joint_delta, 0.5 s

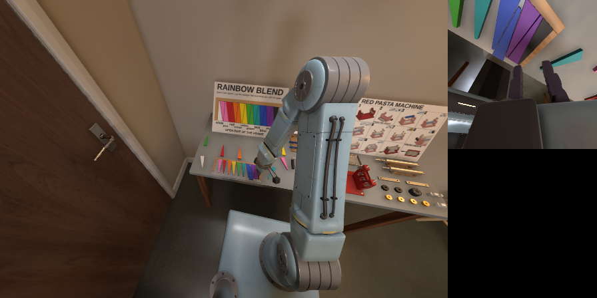R joints -13 36 5 137 -24 9 -16, 396 100 53, 0 0 -100, 79 -61 0, 30. Torso joints 526. Camera 12 200 724, 58 13 -80, 22 -98 0

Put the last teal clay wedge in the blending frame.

R694534621451217576070500
